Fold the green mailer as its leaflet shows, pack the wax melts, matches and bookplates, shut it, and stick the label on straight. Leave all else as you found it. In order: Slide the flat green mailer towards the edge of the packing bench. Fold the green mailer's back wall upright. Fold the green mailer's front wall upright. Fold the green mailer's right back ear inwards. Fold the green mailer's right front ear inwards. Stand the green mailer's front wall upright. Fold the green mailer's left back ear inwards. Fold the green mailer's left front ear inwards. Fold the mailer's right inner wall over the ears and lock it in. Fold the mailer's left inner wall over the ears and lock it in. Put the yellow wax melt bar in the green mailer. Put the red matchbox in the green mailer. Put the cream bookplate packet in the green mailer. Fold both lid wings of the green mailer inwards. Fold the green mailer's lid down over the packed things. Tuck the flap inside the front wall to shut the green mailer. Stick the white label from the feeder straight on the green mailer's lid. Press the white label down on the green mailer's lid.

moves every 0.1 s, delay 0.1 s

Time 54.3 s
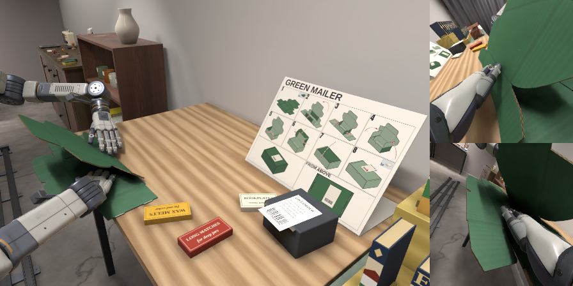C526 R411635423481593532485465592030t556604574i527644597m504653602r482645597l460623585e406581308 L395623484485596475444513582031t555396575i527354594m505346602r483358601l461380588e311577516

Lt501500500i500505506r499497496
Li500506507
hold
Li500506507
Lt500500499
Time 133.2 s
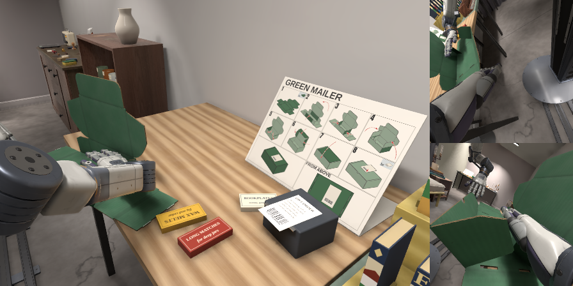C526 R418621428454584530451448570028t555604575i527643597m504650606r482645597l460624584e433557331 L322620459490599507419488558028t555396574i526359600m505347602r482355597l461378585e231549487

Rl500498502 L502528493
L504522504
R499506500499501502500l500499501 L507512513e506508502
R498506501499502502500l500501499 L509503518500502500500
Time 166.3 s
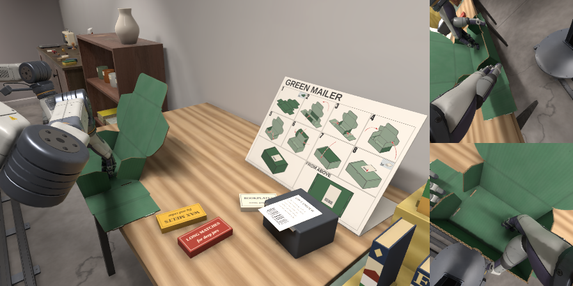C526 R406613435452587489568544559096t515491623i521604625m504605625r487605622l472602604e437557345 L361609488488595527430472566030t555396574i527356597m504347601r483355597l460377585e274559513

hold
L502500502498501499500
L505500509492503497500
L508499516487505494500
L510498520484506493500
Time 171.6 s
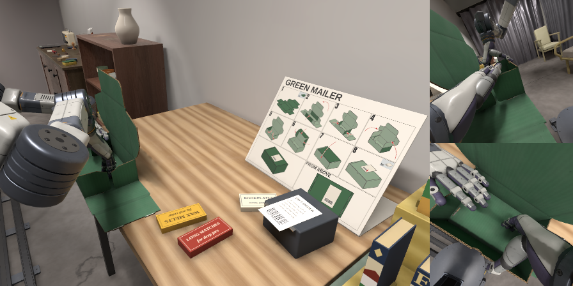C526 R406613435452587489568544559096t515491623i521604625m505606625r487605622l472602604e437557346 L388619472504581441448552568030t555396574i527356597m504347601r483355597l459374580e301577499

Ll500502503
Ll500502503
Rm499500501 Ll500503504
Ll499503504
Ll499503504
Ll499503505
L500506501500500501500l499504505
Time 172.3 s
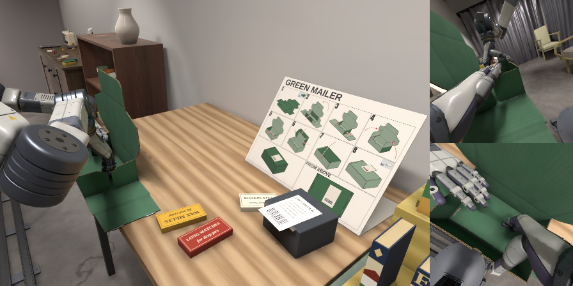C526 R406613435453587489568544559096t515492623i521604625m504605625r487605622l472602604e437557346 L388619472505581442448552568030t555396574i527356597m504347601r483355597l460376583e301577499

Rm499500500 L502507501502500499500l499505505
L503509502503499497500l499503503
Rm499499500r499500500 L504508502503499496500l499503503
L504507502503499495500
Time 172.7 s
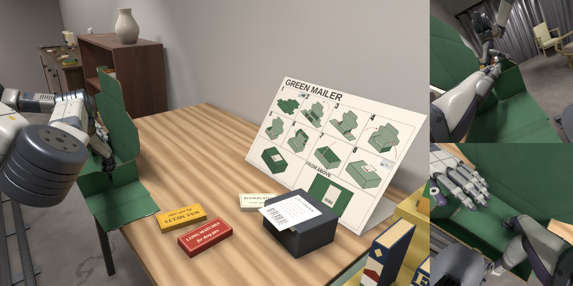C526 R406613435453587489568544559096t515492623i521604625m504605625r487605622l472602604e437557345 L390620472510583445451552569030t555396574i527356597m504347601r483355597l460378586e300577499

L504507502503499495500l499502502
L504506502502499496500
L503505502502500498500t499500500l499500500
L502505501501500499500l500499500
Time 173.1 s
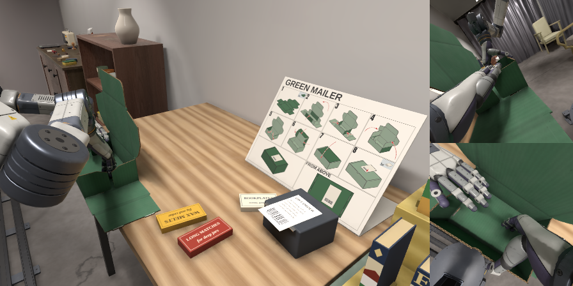C526 R406613435452587489568544559096t515492623i521604625m504605625r487605621l472602604e437557345 L391621473517584448454553571029t555396574i527356597m504347601r483355597l460380588e299578498

Rm499500501 Lt500500501
Lt501501501l501500500
Ll501503503
Lt501501502l500504504
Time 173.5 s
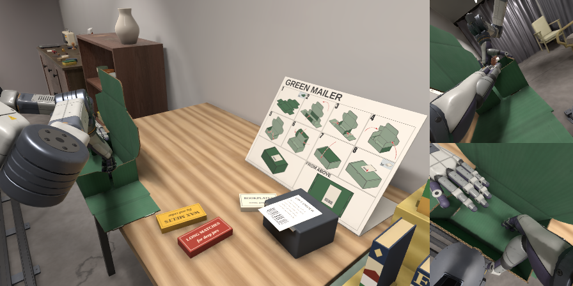C526 R406613435452587489568544559096t515493623i521604625m504604625r487605622l472602604e437557346 L392621473519584449455554572029t555396574i527356597m504347601r483355597l461378586e299578498

Rr499501500 Lt502501502l499499498
hold
Lt499500501l498497495
Ll498498496
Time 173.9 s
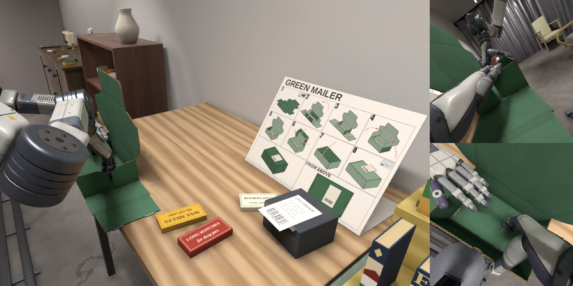C526 R406613435452587489568544559096t515493623i521604625m504604625r487605622l472602604e437557345 L392621473519584449456554572030t557397574i527356597m504347601r483355597l461379588e299578498

Lt497499501l498498496
Rr500501500 Ll498498496
Ll498499496
Lt498500501
Lt501501501
Rt500497501 Ll500500498
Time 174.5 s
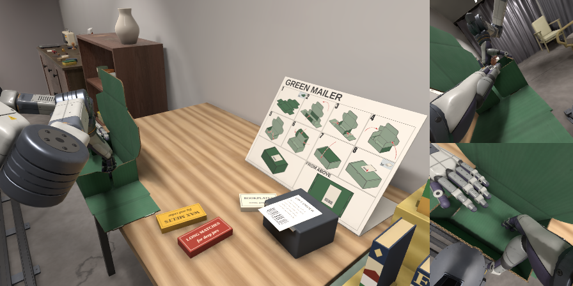C526 R406613435452587489568545559096t515493623i521604625m504604625r487604622l472602604e437557345 L391622473519584449455553572029t554395574i527356597m504347601r483355597l459377584e299578498

Rm498500500 Ll501500499
Rt500497500r500502500
Rt501500500r500502500 Ll501500502
Rm498500501e495507498
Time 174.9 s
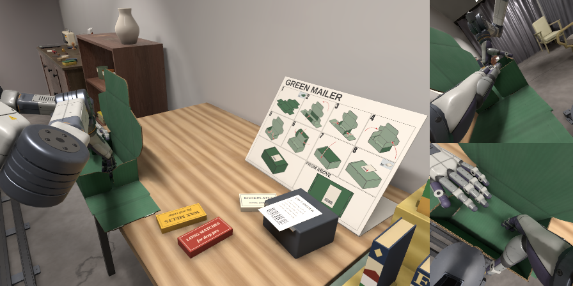C526 R406613435452587489568545559096t515488623i521604625m504604625r488604622l472602604e437557345 L392622473518584448454553571029t555396574i527356597m504347601r483355597l460377582e299578498

Rt501501501r499502500e485520496
Rt500502501e476530494 Lt501502502l500501502
Rm499501500r499503500e470535494
Rm499502500e468535496
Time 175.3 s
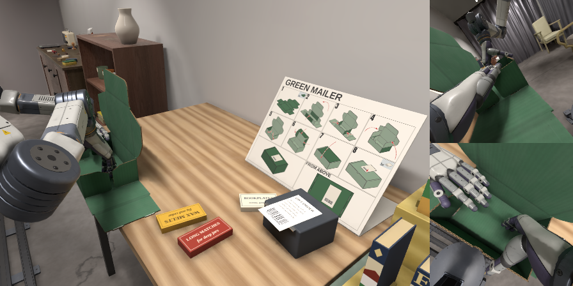C526 R406613435452587489567545559096t515487623i521604625m503604626r488605622l472602604e433563344 L392621473518584449455553571029t555396575i527356597m504347601r483355597l460377584e299578498

Rt500504501m500501500e465534499 Ll500500501
Rt500504501m500501500e463533501 Lt502501501
Rt500504501e460532504 Ll501501502
Re458531506 Lt501500500
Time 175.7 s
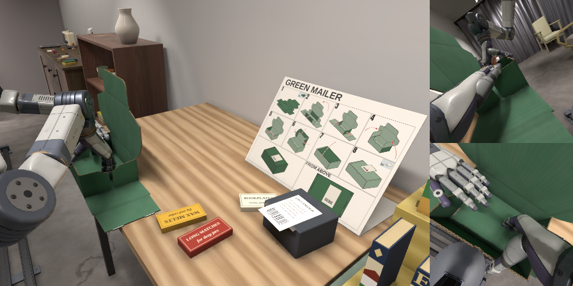C526 R406613435452587489568545559096t515489623i521604625m504604625r488605622l472602604e420575344 L392621473518584449455554571030t555396575i527356597m504347601r483355597l460376584e299578498

Rt500503501e456529509 Lt501501500
R498508499t500504501e454527512 Ll500502502
Re459522513
Lt501500501l499501501
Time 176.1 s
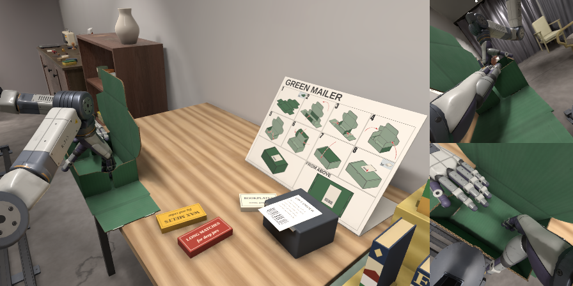C526 R406613435452587489568545559096t515490623i521604625m504605625r488605622l472602604e404586347 L392621473518584449455553572030t555396574i527356597m504347601r483355597l461378586e299578498

Rt500504500r499501499 Lt504501501
R498509498 Ll498500500
Lt502501501l499500500
R498508498m501501500 Lt502501500l499500499
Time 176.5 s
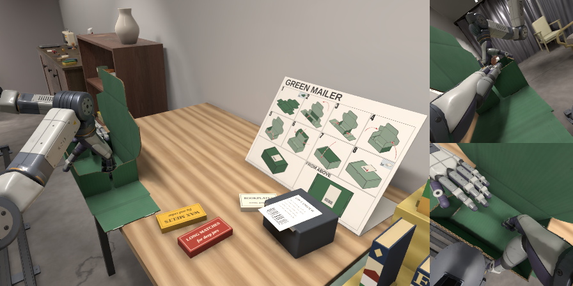C526 R406613435452587489568544559096t516492623i521604625m504604625r488605621l472602604e398589349 L392621473518584449455554572030t557396574i527356597m504347601r483355597l460377585e299578498

Rr498501500 Lt501501501l499501500
Ll499500500
Rr498501501 L501504501t500501501l500501501
R497505498m501501501 L502504501
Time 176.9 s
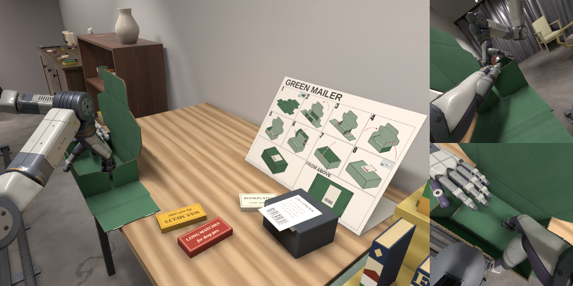C526 R406613435452587489568545559096t516493623i521604625m504604625r488605621l472602604e398589349 L392621473518584449455553571030t557396574i527356597m504347601r483355597l459376584e299578498

R496497497
R496488497r498500501 L502504501t500501501l500501501
R497476497t500497500m500499500r499498501 Ll500501502
R498466497t500496500r501498500e518492507 L500504500t502501502
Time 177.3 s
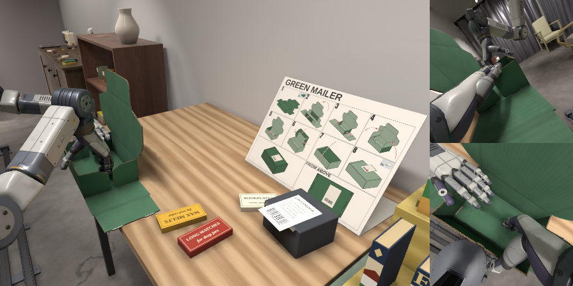C526 R405610434450586488567547558096t515494623i521604625m505606626r486606622l472602604e398589350 L392621474518584449455554572030t557397574i527356597m504347601r483355597l460377585e300578498

R498459496e534484504 Lt502501502l500501501
R501459493500499500500e544476498 Ll500501501
R504465489501497499500e542473490 Lt497500501
R509475483503493497500t500499500i500501500r500501500e538471477 Lt498500501
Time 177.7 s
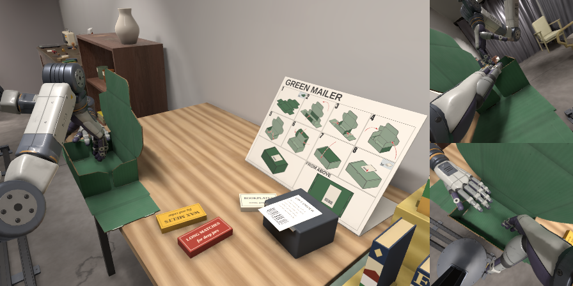C526 R404594431451586488566547559096t515490623i521604625m505605625r487605622l472602604e410584351 L393621473519584449455554572031t559397574i527356597m504347601r483355597l460377585e300578498

R514487476505489494500e531468460 Lt496499501
R518496471506486492500l500502499e519469448
R519501469507485492500e506472444
R520502468507484492500m499501500
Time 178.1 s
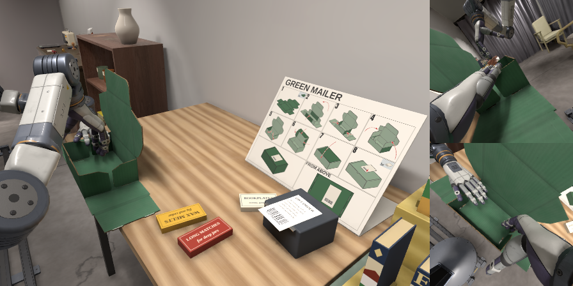C526 R410589422461591487560536571096t515489623i521604625m505605625r487606622l472603603e422571337 L393621473519584449455554572030t556396574i527356597m504347601r483355597l460377585e300578498

R520503468507484492500 Lt498500502
R521502468507485491500
R520503468507485491500 Lt498500501l499501501
R520502469507485492500r500501500 Lt499500501
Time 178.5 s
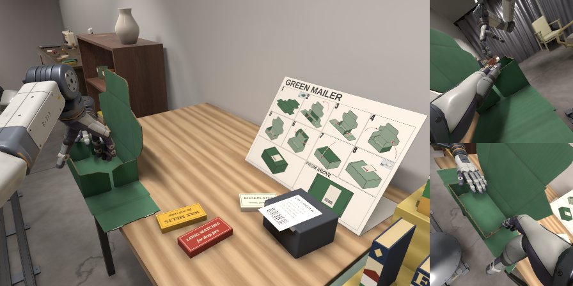C526 R419590408475596489546522586096t515489623i521604625m504605625r487606622l472604603e421558314 L392621473519584449455554572030t556396575i527356597m504347601r483355597l460377585e300578498

R518502471507486493500 Lt499500500
R518502473507487493500t500499500i500502500l500501500
R514502478505490494500e500435477
R510501486504492495500e499457488
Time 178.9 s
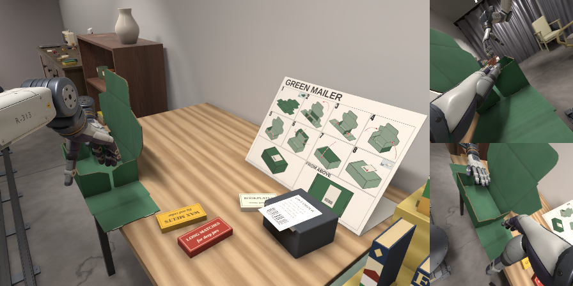C526 R427590397487599495530509595096t515488623i521604625m504605625r487607622l472603603e420533296 L392621473519584449455554572029t555396574i527356597m504347601r483355597l460377585e300578498

R507502489503493497500e491487491 Lt499500501
R508502488503494497500e482505488 Lt498500501
R509502486503494497500 Ll500501501
R511501483504493495500 Lt499500501
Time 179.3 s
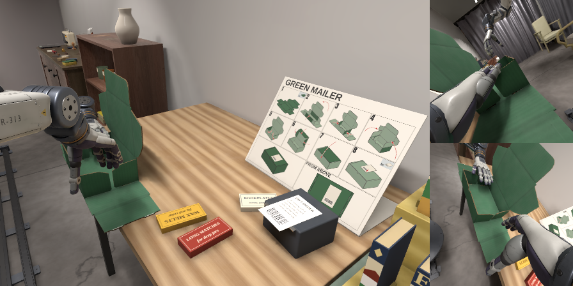C526 R430591392493600498521503598096t515488623i521606624m504605625r487607622l472603603e416524291 L392621473519584449455554572029t555396574i527356597m504347601r483355597l460377585e300578498

R513502480504491494500m500501500 Lt499500501
R511502482503492495500
R508501488502494497500e482513495 Lt499500500l500501501
R504501495e490509498
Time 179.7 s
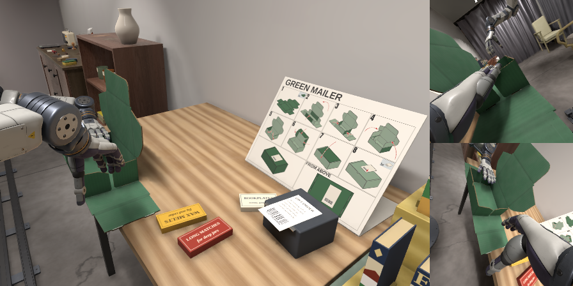C526 R434591385500600503510497599096t515488623i521606624m504606626r487607622l472603603e404532285 L392621473519584449455554572029t555396575i527356597m504347601r483355597l460377585e300578498

Ll500501502
Lt499500501l500501502
Lt500500501l500501501
Lt498500501l500500501
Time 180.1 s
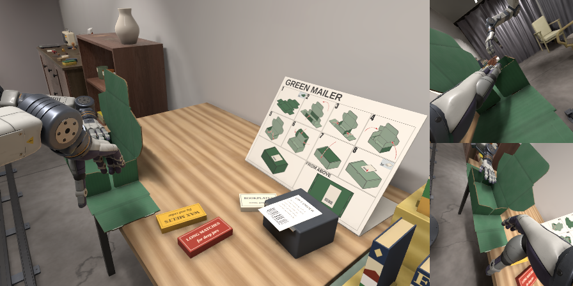C526 R435591384500600504509496600096t515488623i521606624m504606626r487607622l472603603e401534285 L392621473519584449456554572029t555396574i527356597m504347601r483355597l460377585e300578498

Rt503502501 Lt499500501
Rt530521502i501511495m500507499r500503499
Rt555551491i503525486m500523494r499512496l498504498 Ll499501501
Rt555578471i504532479m501538484r497526487l494511492 Lt499500501l499501501
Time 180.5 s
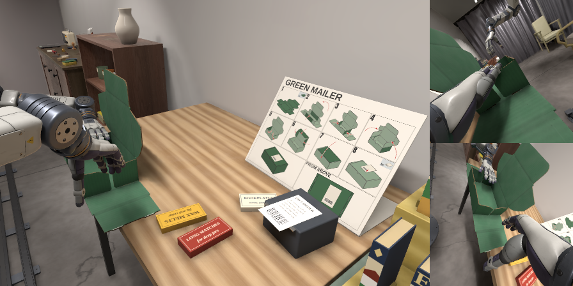C526 R435591384500600504509496600096t533498625i522611622m504610625r487608621l472603603e401534285 L392621473519584449456554572030t556396574i527356597m504347601r483355597l461376584e300578498

Rt521589454i504526478m501533483r497527484l490516486 Lt500501500
Rt491569460m501520487r497525481l490516484 Lt501501500l499501502
Rt480539476m500511490r498514487 Lt500501501
Rt485516490i501504495m500507493r498508492 Lt499500501l500502503
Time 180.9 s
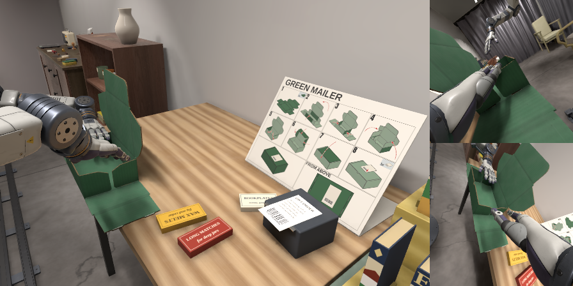C526 R435591384500600504509496600035t569594579i526640602m504648608r483640602l463618592e401534285 L393621473519584449456554572030t556396574i527356597m504347601r483355597l460376584e300578498

Rt491506497 Lt501501501l500504505
Rt495503499r500501499 Lt500500501l499502502
R498503500 Lt498500501l500504504
R485511496499503503500e483515497 Lt498500501l499501500
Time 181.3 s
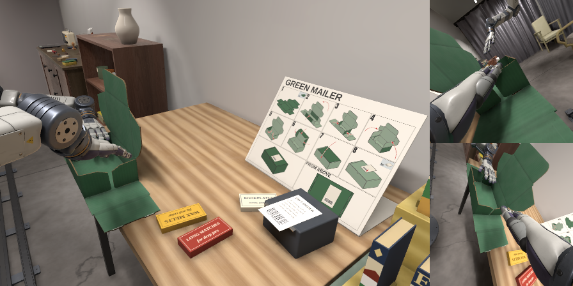C526 R435591384500600504509496600029t557603575i526641601m504654602r482645597l461620589e401534285 L393621473519584449456554572030t558397574i527356597m504347601r483355597l460378587e300578498

R471521493498506505500e468525496 Lt496499501l499500499
R464526492498507506500 Ll498498497
R463526492498507506500 Lt497499501l498499497
R463526491498507507500 Ll498499496
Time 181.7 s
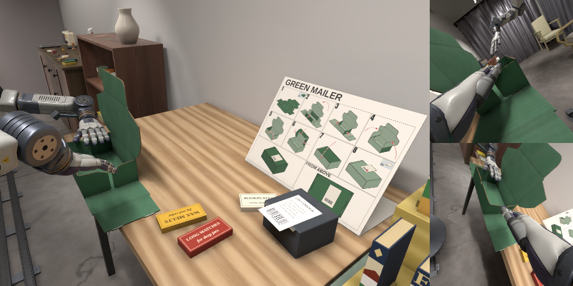C526 R423599381494600502517499599029t556604575i526641601m504654602r483645598l461620589e391541283 L392621473520584449456554572030t556396575i527356597m504347601r483355597l461379588e299578498

R464526491498508507500
R463527491498508507500 Ll499500497
R464526491498507506500 Ll500501499
R466527492499506506500 Ll500500499
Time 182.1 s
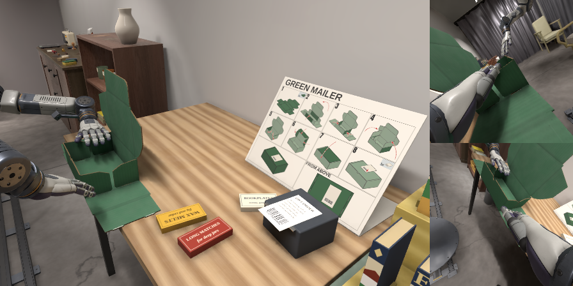C526 R408610377485599500527504596028t556604575i526641601m504654602r483645598l461620589e377545282 L393622473518584449455554571029t554395574i527356597m504347601r483355597l459378584e300578498

R471529494499506505500
R481533497499504504500 Lt500501501l500499500
R492534501499502502500 Ll501499501
R502531507 L500503500501500500500t501501501
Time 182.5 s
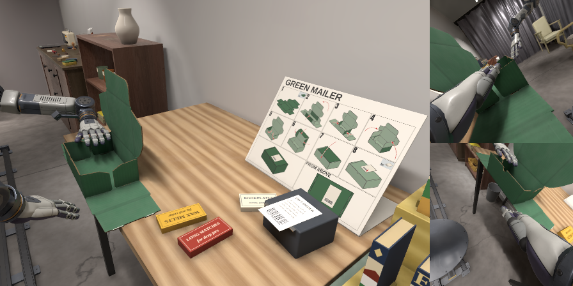C526 R397622375479598500533507594028t556604575i526641601m504654602r483645598l461620589e365548282 L392622473518584449455554571028t553395574i527356597m504347601r483355597l459377583e300578498

R509524513 Lt502502501
R514514519
R516506522 Lt502502501l500501502
R516499518501498499500e514517512 Lt503502501
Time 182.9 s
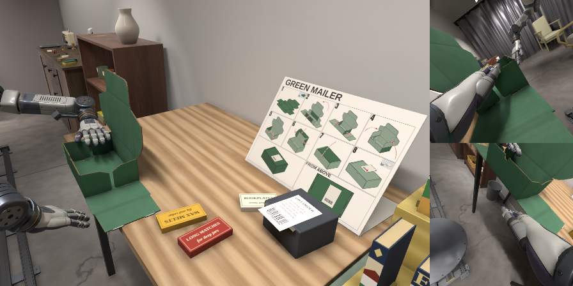C526 R401631381478598499533508594028t556604575i526641601m504654602r483645598l461620589e368557288 L393622473518584449455553571029t553396574i527356597m504347601r483355597l460377584e300578498

R515494511501495498500 Lt504502501
R514488502502492497500 Lt505502501l500501502
R514483498503490496500
R513484495504488496500
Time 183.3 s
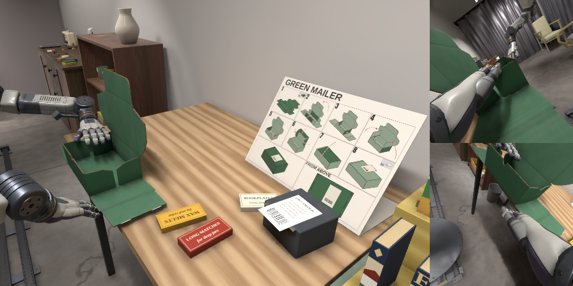C526 R407628384481598500526505596029t556604575i526641601m504654602r483644598l461620589e375560290 L393621473519584449455554571030t557396573i527356597m504347601r483355597l460377585e300578498

R513487496504487496500 Lt500502502
R515490497505485495500r499501498 Lt498501502l500502502
R515494499506484495500r499502498
R514496501507483496500 Lt498500503
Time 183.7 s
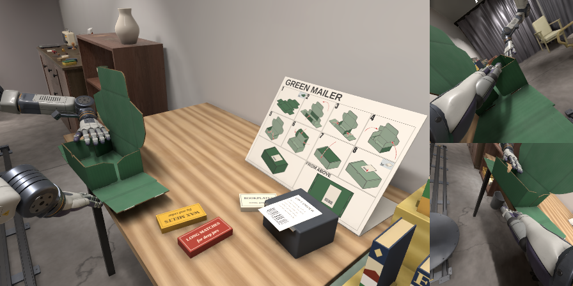C526 R412623382488599503507498600029t556604575i526641601m504654602r482643599l461620589e386552287 L393621474519584449455554571030t556397573i527356597m504347601r483355597l461378586e300578498

R514497503507483496500r500502498l499503496 Lt498500503l499500500
R515497505508482496500r500502497 Lt495500503
R514498506508483496500 Lt496501502
R510499505506487498500r501503497 Ll500501500
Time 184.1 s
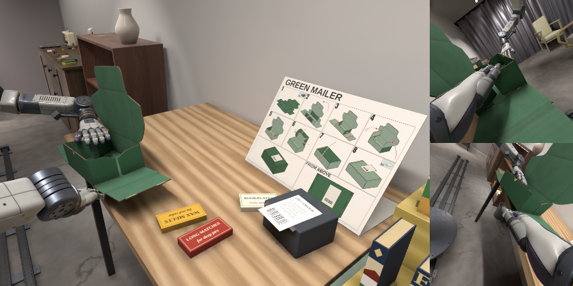C526 R418621384492599510483489598028t556604575i526641601m504654602r482644598l460620588e395547288 L393621474519584449455554571029t553396575i527356597m504347601r483355597l460377585e300578498

R508500502504491499500r501501499l500503496 Lt500501501l500500499
R511502494505493500500r501499502l500503495 Lt501501501l500501500
R516504486507494501500r500498502l500504495 Lt502501501l500501501
R521506481508494501500l500504494 Ll500501501
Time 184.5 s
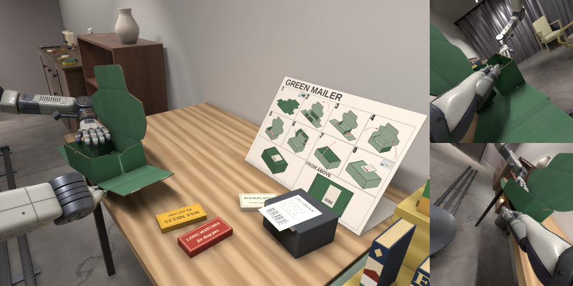C526 R423622384491598516470482594028t556604575i526641601m504654602r483646596l461620588e397550290 L393622474519584449455554571029t551396575i527356597m504347601r483355597l460377585e300578498

R522506479509494501500l499503495
R522506479509494501500l500500499 Lt501500501l500500501
R520506482508495502500
R515505487505496501500 Lt499500501
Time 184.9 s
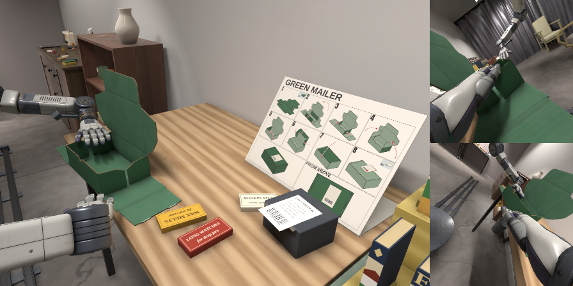C526 R431624376488595528463470588028t556604575i526641601m504654602r482645597l461621588e395554291 L393622473518584449455554572029t553396575i527356597m504347601r483355597l460377585e300578498

R510503492503497501500l499500500 Ll500500501
R505501496l499503496
Lt499500500
Lt498500500l500501501
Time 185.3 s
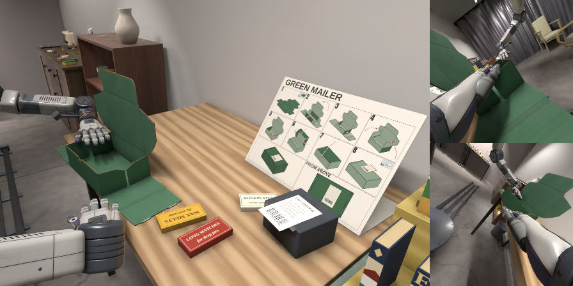C526 R434625373485594532461465585028t556604575i526641601m504654602r482645597l461620589e396557293 L393621473519584449455553572029t551395575i527356597m504347601r483355597l460376584e300578498

hold
Lt498500501
R510498506496502498500 Ll499500500
R525493514490505497500 Ll499501500
R537488521485507496500 Ll499501500
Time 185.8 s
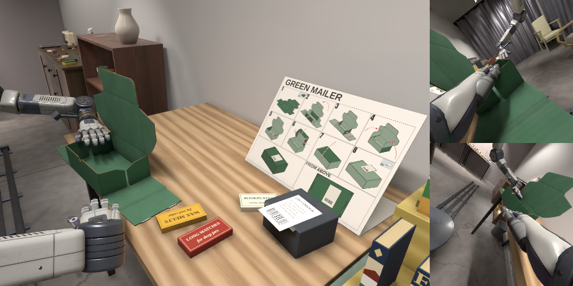C526 R435625373486594530461467586029t556604575i526641601m504654602r482645597l461620588e397556293 L393622473519584449455553572028t550395574i527356597m504347601r483355597l460376584e300578498

R540487524483508495500 Ll500501501
R540487526483508494500 Ll500501502
R539487526484508495500 Ll500501501
R538486527484508495500 Ll500502502
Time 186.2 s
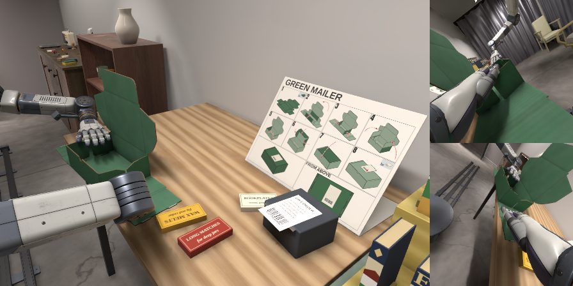C526 R451620381495599509469490594029t556604575i526641601m504654602r482645597l461620588e411553299 L393622473519584449455553572028t549394574i527356597m504347601r483355597l460376584e300578498

R538487528484509495500
R536488529485508495500 Ll500501502
R534491527486507495500 Ll500501501
R525498521489505496500 Ll500501501
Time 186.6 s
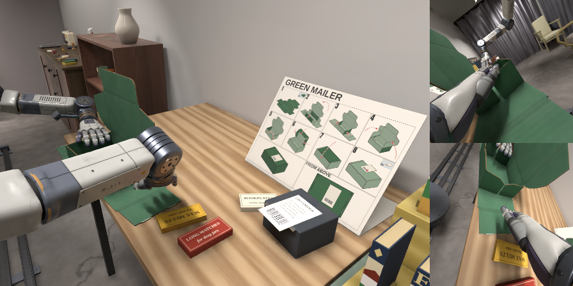C526 R466615391501599487480513597029t556604575i526641601m504654602r482645597l461620588e423555312 L393622473519584449455553572028t549394574i527356597m504347601r483355597l460378585e300578498

R515507513493503498500
R506515506497502499500
R501517501 Ll500501501
R494514497500502499500
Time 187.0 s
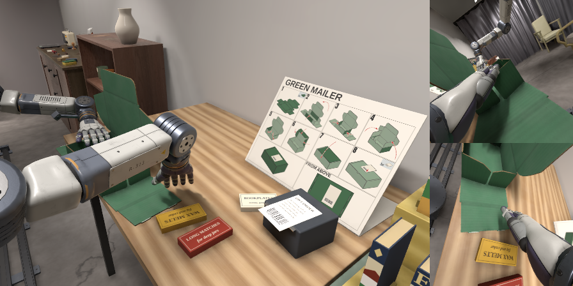C526 R473616397503597476486524596029t556604575i526641601m504654602r482645597l461620588e428558323 L393622473519584449455553572028t549394574i527356597m504347601r483355597l460378586e300578498

R487507494501503500500
R483502491501504500500 Ll500499500
R482500489500504500500
R483500490500504500500
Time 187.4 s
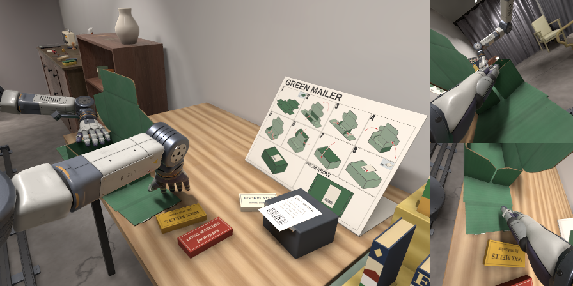C526 R469620395503597476490524597029t556604575i526641601m504654601r482645597l461620588e425558319 L393622473519584449455553572028t549394574i527356597m504347601r483355597l460378586e300578498

R483500491500504500500 L499504501l500502502
R482501491500504500500 Lt499500500l500503503
R482500491500504500500
R483500490500504501500 Ll499500500
